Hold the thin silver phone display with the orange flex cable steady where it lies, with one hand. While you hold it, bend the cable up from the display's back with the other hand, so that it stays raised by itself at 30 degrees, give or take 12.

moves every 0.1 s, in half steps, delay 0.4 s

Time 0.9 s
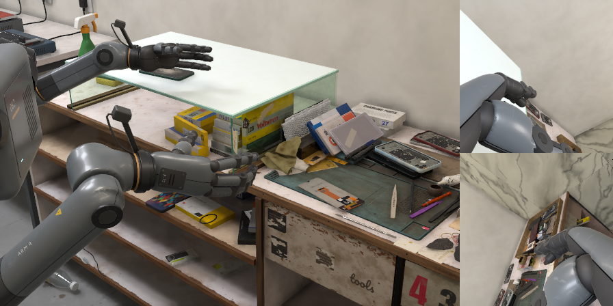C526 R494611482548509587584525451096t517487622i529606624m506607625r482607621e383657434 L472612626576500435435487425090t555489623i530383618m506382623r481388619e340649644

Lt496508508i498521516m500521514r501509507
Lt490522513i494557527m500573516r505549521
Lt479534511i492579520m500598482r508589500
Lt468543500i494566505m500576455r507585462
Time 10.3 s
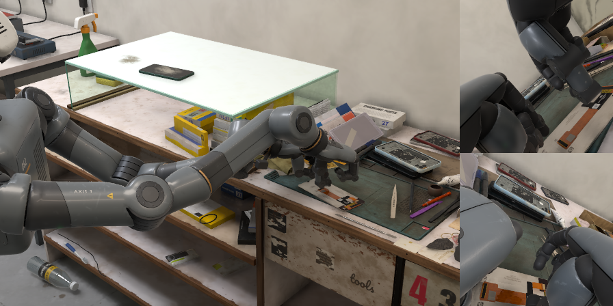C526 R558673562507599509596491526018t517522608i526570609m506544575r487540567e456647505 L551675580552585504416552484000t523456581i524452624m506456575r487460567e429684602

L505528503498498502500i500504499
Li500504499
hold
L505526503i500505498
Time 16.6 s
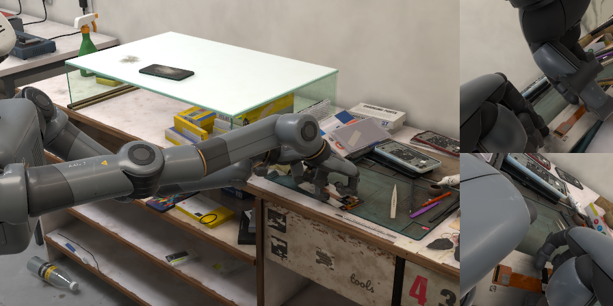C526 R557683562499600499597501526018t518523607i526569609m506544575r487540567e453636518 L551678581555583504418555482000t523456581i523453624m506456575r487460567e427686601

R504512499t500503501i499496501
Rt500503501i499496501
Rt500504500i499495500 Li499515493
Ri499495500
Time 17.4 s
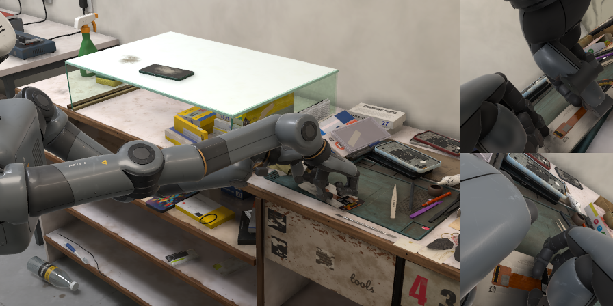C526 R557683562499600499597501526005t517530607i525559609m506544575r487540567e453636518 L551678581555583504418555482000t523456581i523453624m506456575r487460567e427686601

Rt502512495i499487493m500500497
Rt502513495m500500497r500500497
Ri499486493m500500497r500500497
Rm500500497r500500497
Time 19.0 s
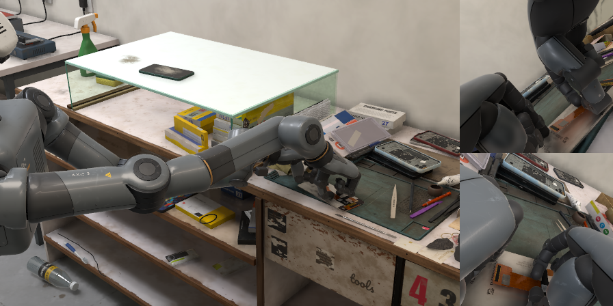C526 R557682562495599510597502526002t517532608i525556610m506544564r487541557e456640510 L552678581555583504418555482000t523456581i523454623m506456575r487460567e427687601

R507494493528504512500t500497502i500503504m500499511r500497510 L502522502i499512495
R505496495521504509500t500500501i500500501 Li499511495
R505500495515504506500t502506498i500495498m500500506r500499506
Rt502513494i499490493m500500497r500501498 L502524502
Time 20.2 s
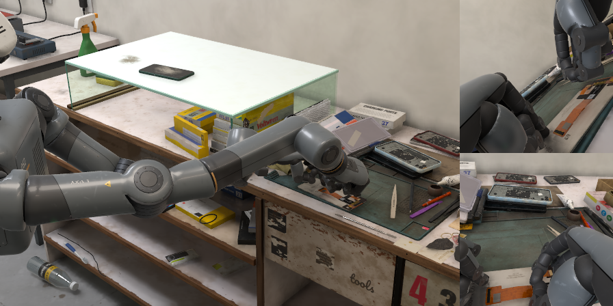C526 R558676560484589543597506523000t516540606i524548607m506544569r487541561e458639503 L551678581554584505418554482000t523457581i523455623m506456575r487460567e427686601

R502514512470490486500e484480549 Li499508496
R501516510472492488500e491500523
R501520506476494489500t500501500i500499500e494504513 Li499508496e498504502
R503520506481494491500t500501500e499502504 Li499509496e498504502
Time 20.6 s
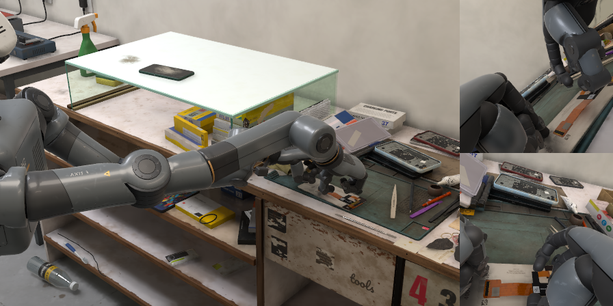C526 R558677561490596526596503527017t517523607i526570609m506544574r487541567e457636508 L551678581554584505418554482000t523457581i523455623m506456575r487460567e427686601

R501518506485496494500e498502502 Li499507496
R500518502492498497500e497498506 Le496500499
R502516502e498500502 Li499508496e496504499
R504512501e505502489 Li500506498e498508498
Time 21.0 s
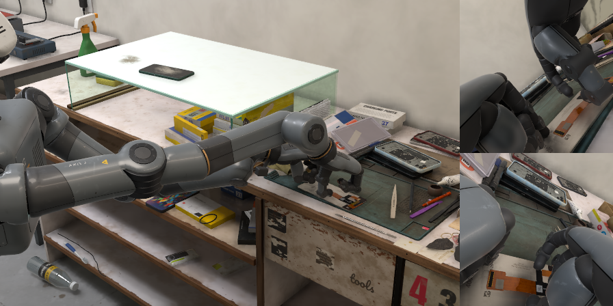C526 R558680562498600506595500533019t517522608i526571609m506544575r487540567e454634515 L551678581554584505418554482000t523457581i523454623m506456575r487460567e427686601

R504510499e506504487 Li500505498
Re503500492 Li499508496e498504500
hold
hold
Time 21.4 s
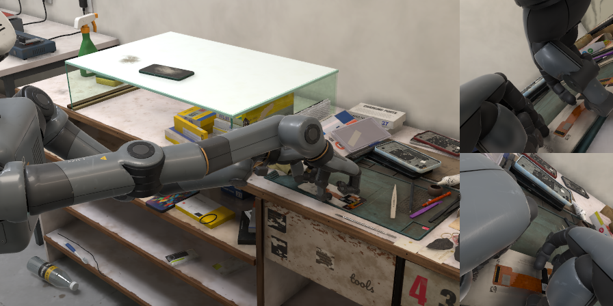C526 R558682562500600501594499534018t517522607i526570609m506544575r487540567e454635516 L551678581555584505418554482000t523456581i523453623m506456575r487460567e427686601

L502524502i499508496
L502526502
Rt501499501 L502528502i499507497
L505530503
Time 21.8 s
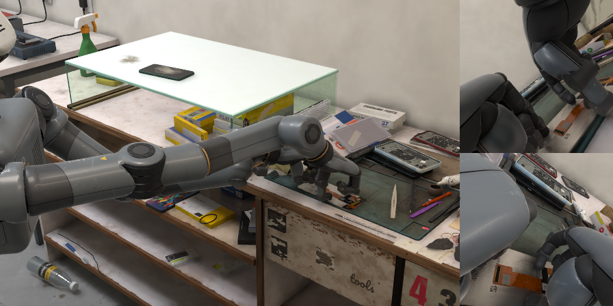C526 R558682562500600500594500534018t517523607i526570609m506544575r487540567e454635514 L551678581554584505418554482000t523457581i523454623m506456575r487460567e427686601

R504510501
L505530503
hold
hold
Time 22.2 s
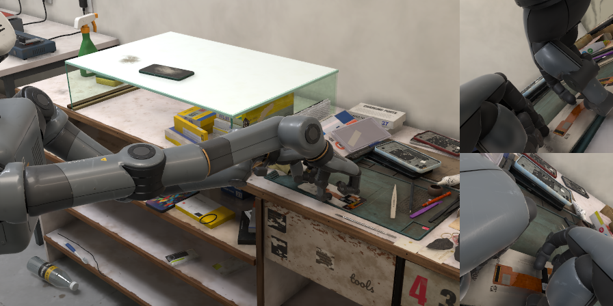C526 R558682562500600501594500534018t517523607i526570609m506544575r487540567e455635514 L551678581555584505418555482000t523456581i523453624m506456575r487460567e427686601

R504512501t500499502
R506512499
Li499509496
L505532503
Rt500498501
hold
Rt500501501i500497500
Rt500504500i500495500
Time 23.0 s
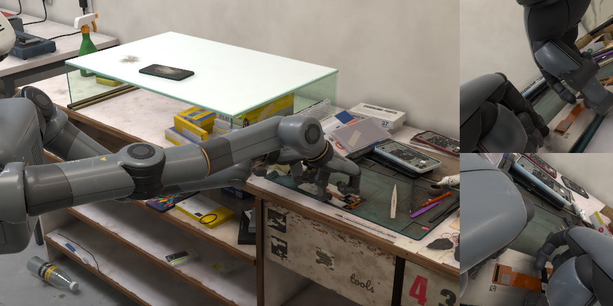C526 R558682562500600501594499534017t518523608i526570609m506544575r487540567e455635514 L551678581555583504418555482000t523456581i523453624m506456575r487460567e427686601

R504514501
Ri500495500
Rt500503500i500495500
Ri500495500
Rt500503501i500495500 Li499510496
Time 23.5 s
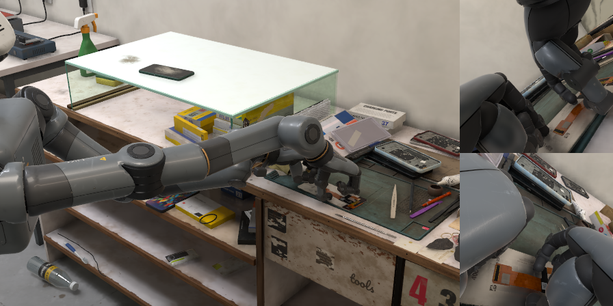C526 R558682562500600501594499534014t518524607i526566609m506544575r487540567e455635514 L551678581555583504418555482000t523456581i524452624m506456575r487460567e426686601

Rt500503501i500495500
R506512499t500504501i500500501
Rt500504501i500501500
Rt500504500 Li499510495
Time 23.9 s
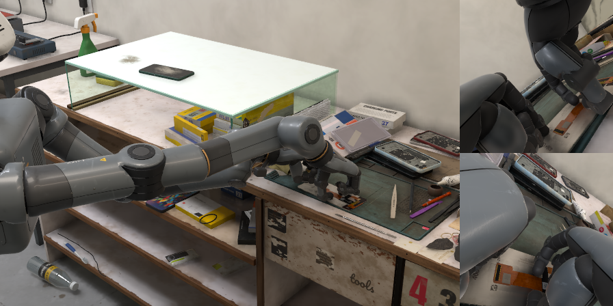C526 R558682562500600501594500534009t518527607i525561609m506544575r487540567e455635513 L551678581555583504418555482000t523456581i524452624m506456575r487460567e426686601

hold
Rt500503501 Li499511495
Rt500503501 Li499510496
hold
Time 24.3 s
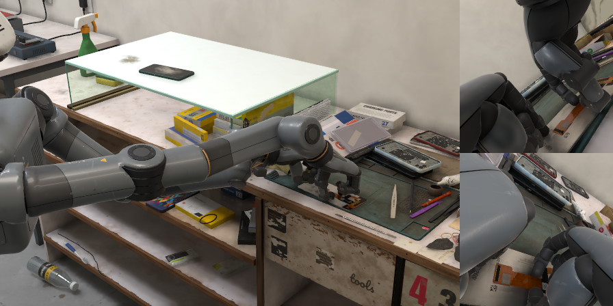C526 R558682562500600501594499534004t518531607i525560609m506544575r487540567e455635513 L551678581555583504418555482000t523456581i524452624m506456575r487460567e426686601

Rt500500499i500497499 Li499511495
Rt500502499i500496498m500500499r500500498
Ri500496498m500500497r500500497
Li499511495
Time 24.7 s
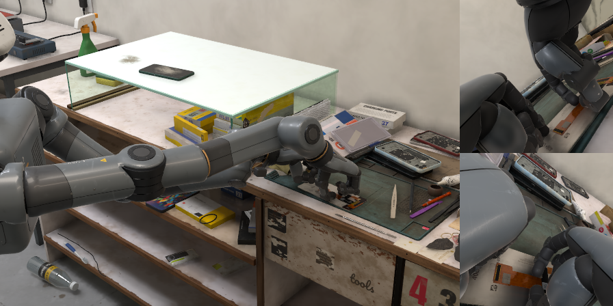C526 R558682562501600501594499534002t518534607i525560609m506544575r487540567e455635513 L551678581555583504418555482000t523456581i524452624m506456575r487460567e426686601

Rt500503499i500496498m500500498r500500498
hold
Rt500505499i499495498m500500498r500500498e493494519
R504510501
Rt501506498i500494497m500500498r500501498e497490506 Le498502500
R504508501e500490500 Le498504500
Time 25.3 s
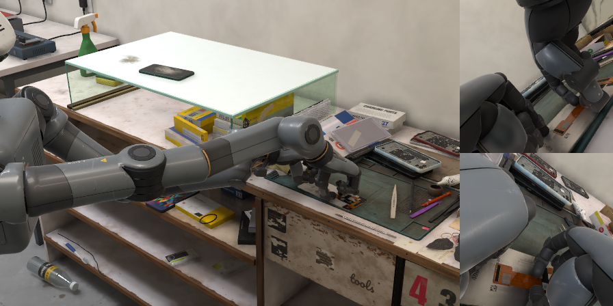C526 R558683562501600501594499534002t518533606i525559609m506544571r487541563e455635513 L551678581555583504418555482000t523456581i523453624m506456575r487460567e426686601

R504506499t501508497i499492496m500500498e505490493
R504504499e505494493 Li499512495
Rt501509497i499491496m500500498r500500498e501496496 Le498506498
R504502499498500500500e502498500 Li499511495e500510500
R504500499t501511495i499489494m500500498
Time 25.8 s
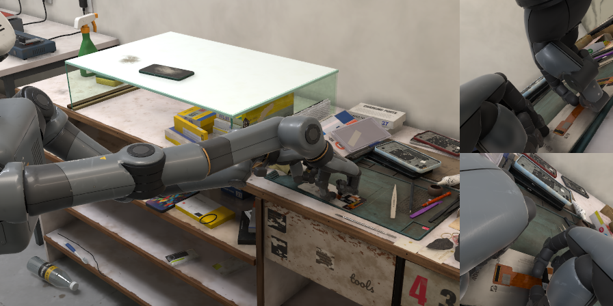C526 R558682562500600501594499534002t517533607i525559609m506544569r487541561e455635513 L551678581555583504418555482000t523456581i523453624m506456575r487460567e427686601

Li499510496
Rt502512494i499488493r500501499 Li499509496
Li499509496
Rt502513493i499487492m500501499r500501499 Li499510496
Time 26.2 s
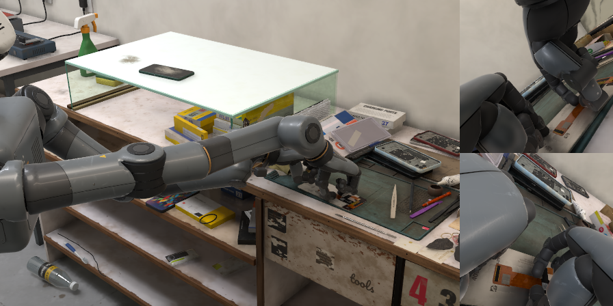C526 R558682562500600500594500534001t517534607i525559609m506544567r487541559e455634512 L551678581555583504418555482000t523457581i523453624m506456575r487460567e426686601

L505532503
R504500501
R504498501 Li499509496
Rt502514493i499486492m500500499r500500499
R504496499 Li499508497
hold
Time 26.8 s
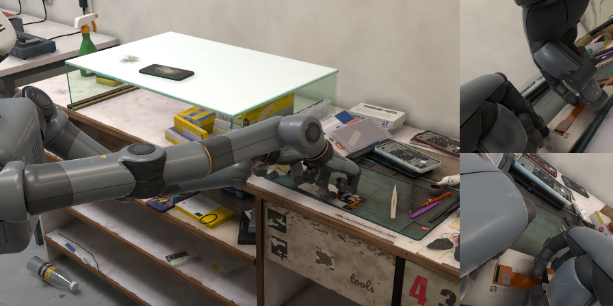C526 R558682562500600500594500534001t517534608i525559610m506545565r486543558e456634512 L551678581555583504418555482000t523457581i523454623m506456575r487460567e427686601

Rt502515492i499485491m500500499r500500499
hold
L503530504
hold
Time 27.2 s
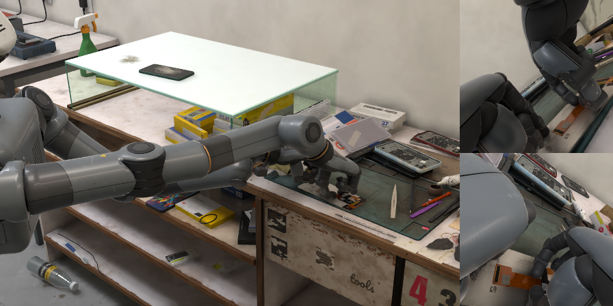C526 R558682562500600500594500534001t517534608i525558610m506545564r486543557e455633513 L551678581555584504418555482000t523457581i523454623m506456575r487460567e427686601

L503532504
Le500500512
R502496500 L503534504
Le500498516
hold
Li499508496
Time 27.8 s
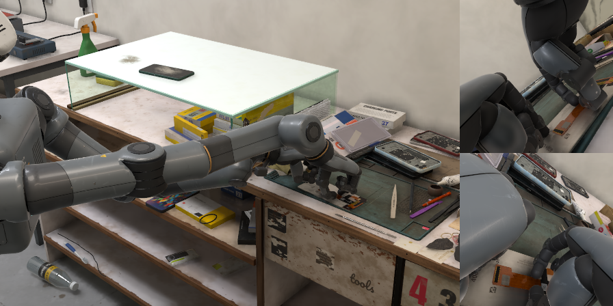C526 R558682562500600500594500534001t517534608i525558611m506545563r486543556e455633512 L551678581555583504418555482000t523456581i523453624m506456575r487460567e427686601

R504498499
hold
Li499507497
hold
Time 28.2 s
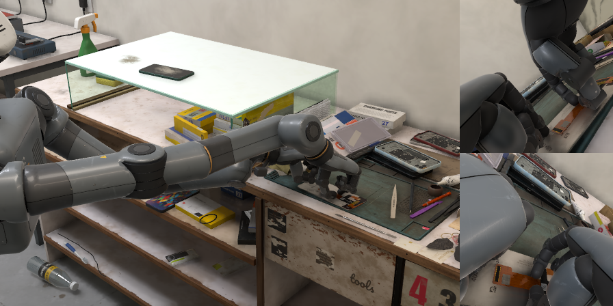C526 R558681562500600500594500534001t517534609i525558611m506545563r486543556e456633511 L551678581555583504418555482000t523456581i523453624m506456575r487460567e427685604

R504502499 Le499500506
R504506499 L505534503
R504506499 L505532503i499508497e501498510
R504508499 L505530503
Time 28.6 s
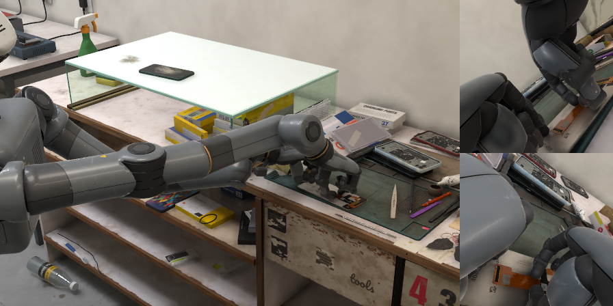C526 R558681562500600500594500534001t517534609i525558611m506545563r486543556e455633512 L551678581555583504418555482000t523456581i524452624m506456575r487460567e427685604

Li499510496
R504508499
hold
hold
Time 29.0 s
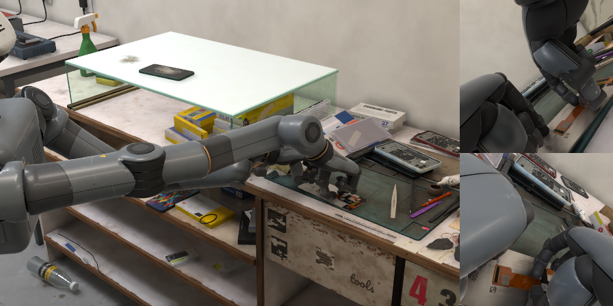C526 R558682562500600500594500534001t517534609i525558611m506545563r486543556e455634513 L551678581555583504418555482000t523456581i524452624m506456575r487460567e427685606

Rt502512494i499489493
Rt501504498i500496498
R506508497t500499500i500501500
R507508495500500500500t500498500
R509508493498502498500t500497500i500503500
R511508490
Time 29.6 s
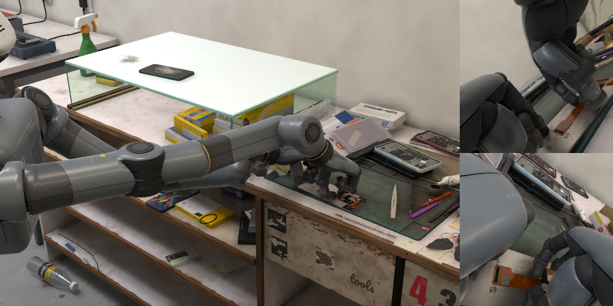C526 R558682562500600500594500534001t517534608i525558610m506545563r486543556e455634513 L551678581555584504418555482000t523456581i523453624m506456575r487460567e428685606

Ri500502500
R507508495500502500500t499498501i500502500e505502489
hold
Rt499498501
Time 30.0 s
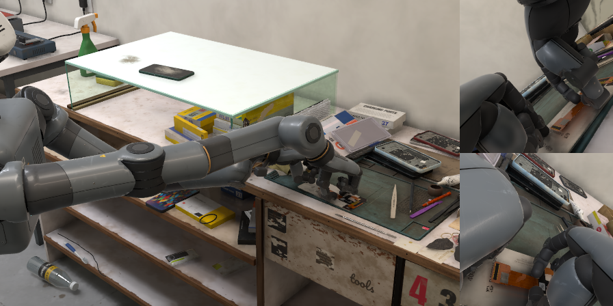C526 R559682561501600499594499533004t518532608i525560610m506545563r486543556e455634513 L551678581555584504418555482000t523456581i523453624m506456575r487460567e428685606

hold
hold
Rt500505500i500494499m500499512r500498510
hold
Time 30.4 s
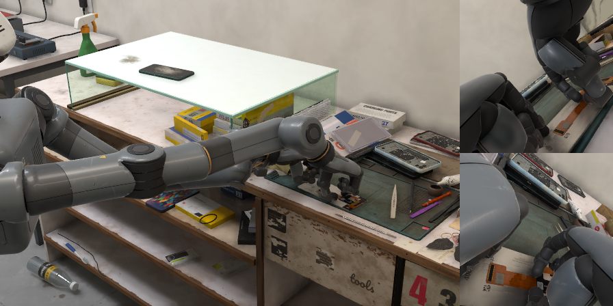C526 R559682561502600500594498533005t517531608i525561610m506545563r486543556e455634512 L551678581555584504418555482000t523456581i523453624m506456575r487460567e428685606

Ri499494499
Rt501502498i500496497m500500502
Rt501507496i499491494m500500498r500500498
Rt502512493i499486491m500500497r500500497
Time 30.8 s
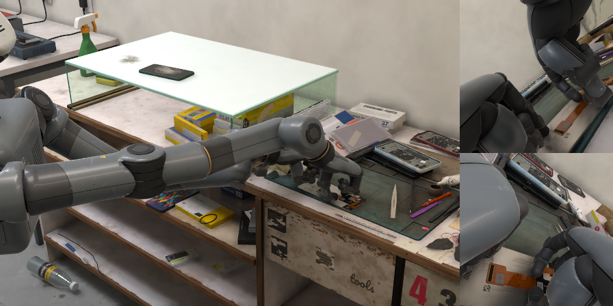C526 R559682561502600500594498533002t517533608i525560610m506543570r487541562e455634512 L551678581555584504418555482000t523456581i523453624m506456575r487460567e428685606

Rt502514493i499485491m500500497
Rm500500497r500500497
Rm500500497r500500497
Rm500500497
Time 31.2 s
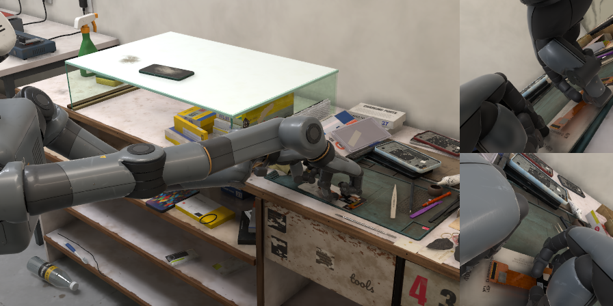C526 R559682561502600500594498533002t517533608i525560610m506544574r487541565e455634512 L551678581555584504418555482000t523456581i523453624m506456575r487460567e428685606

Rm500500497r500500497
R506508497500500500500
R506508497504500497500m500500497r500501497
R504506497506500497500 Li499509495
R503506495508500497500m500500497
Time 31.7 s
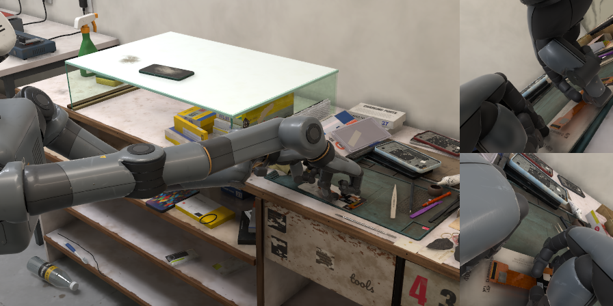C526 R559682561502600500595498533002t517533608i525559610m506544569r487541561e455634512 L551678581555584504418555482000t523456581i523453624m506456575r487460567e428685606

R504504497507500495500m500501498r500501499
R504504497507500495500 Li499511495
R504504497 Li499509496
Li499511495
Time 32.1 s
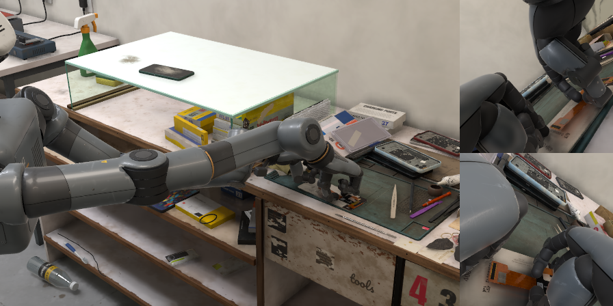C526 R559682561504600502594496533002t517533608i525559610m506544566r487542558e457635506 L551678581555584504418555482000t523456581i523453624m506456575r487460567e428685606

hold
Li499511495
Li499512495
R504504497502500500500
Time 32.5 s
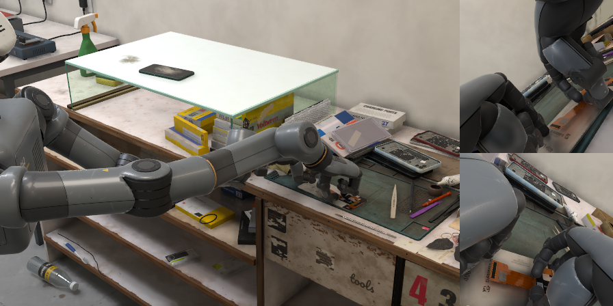C526 R559682561507600506594492532002t517533608i525560611m506545564r486542557e459636499 L551678581555583504418555482000t523456581i524453624m506456575r487460567e428685606

R504502497506500497500
R504502497508500497500 Li499510495
R504500497508500497500
R504500499506500497500
R504500499506500499500
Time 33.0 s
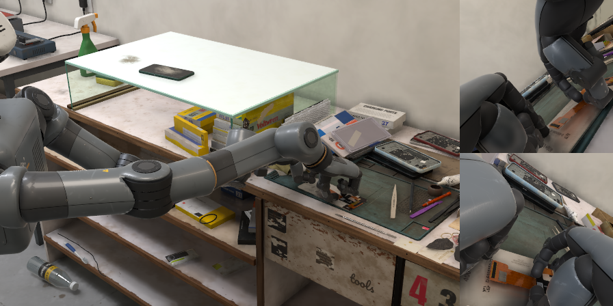C526 R559682561507599507594491532002t517534608i525560611m506545564r486542557e459636498 L551678581555583504418555482000t523456581i523453624m506456575r487460567e428685606

R504500499504500499500i499484489 Li499510496
hold
hold
R504500499502500498500
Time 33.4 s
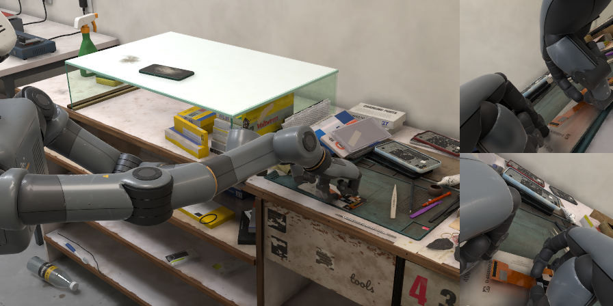C526 R559682561509599512594488532002t517534607i525560611m506545564r486542557e460637494 L551678581555583504418555482000t523456581i523453624m506456575r487460567e428685606

R502498500506500497500
R502500500506500499500t502512495i499492496
R502506502506500499500t502509497
R502506502t502509497i499492496 Li499511495
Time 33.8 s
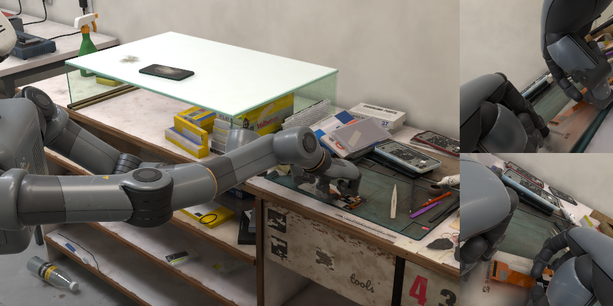C526 R559682561509599513594487531002t517534607i525559611m506545564r486542557e460637493 L551678581555583504418555482000t523456581i523453624m506456575r487460567e428685606

R502506500504500499500t500499503i500500503m500499511r500498510
Rt501498501i500501501
R504504501500500500500t502505498i500496498m500500506r500499506
Rt502512494i499490494m500500498r500501498
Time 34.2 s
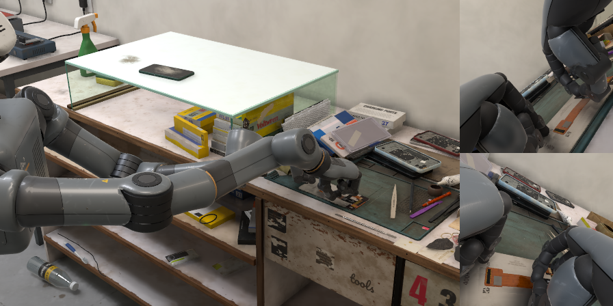C526 R559681560511598517594484530000t517541605i524551606m506545564r486542557e460638490 L551678581555584504418555482000t523456581i523453624m506456575r487460567e428685606

R502504502t502511495i499491495r500500497
Rt502505498i500495498m500500497r500500497
Rt501499500i500499500m500500497r500500497
Ri500501500m500500497 L504504501500500500500
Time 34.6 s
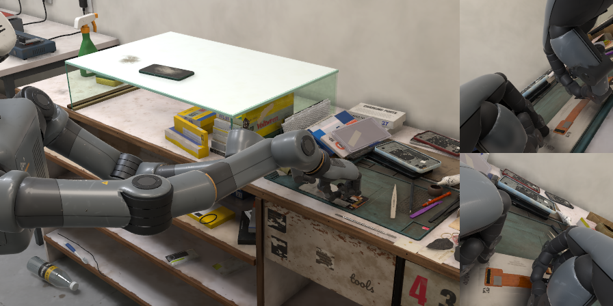C526 R560681560512598518594483530000t517540607i524550608m506544573r487541565e460639489 L551678581555583505418555482000t523456581i524453624m506456575r487460567e428685606

Rm500500497r500501498 Li499512495
Ri500500499m500501499 L502506500
Rm500500501r500500501
Li499507497
